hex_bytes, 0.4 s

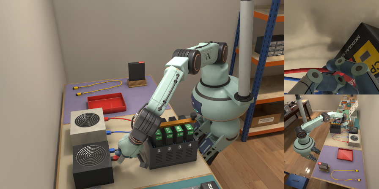R -94 708 731, -42 88 23, -91 -40 -13, 15, tips 0 28 103, 0 -1 142, -16 -1 149. Base. Camera 757, -1 49 87, 100 2 0

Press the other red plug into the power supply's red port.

80B83D813800800800E3D800800800800800800800800800800800800
